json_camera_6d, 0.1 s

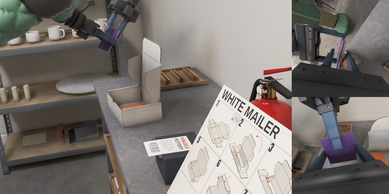R -148 -221 1434, 72 39 58, 51 27 -82, 90. L -127 -247 1438, -47 88 0, 72 38 58, 37. Base. Camera 1331, -7 -93 -36
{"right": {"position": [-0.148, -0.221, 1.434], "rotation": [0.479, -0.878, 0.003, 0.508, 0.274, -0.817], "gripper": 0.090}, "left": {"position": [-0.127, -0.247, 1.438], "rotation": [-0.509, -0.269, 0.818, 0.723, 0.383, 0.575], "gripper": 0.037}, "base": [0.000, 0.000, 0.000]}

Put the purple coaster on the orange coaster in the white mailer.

{"right": {"position": [-0.148, -0.221, 1.433], "rotation": [0.478, -0.878, 0.002, 0.507, 0.274, -0.817], "gripper": 0.080}, "left": {"position": [-0.128, -0.247, 1.437], "rotation": [-0.508, -0.270, 0.818, 0.723, 0.384, 0.575], "gripper": 0.041}, "base": [0.000, 0.000, 0.000]}
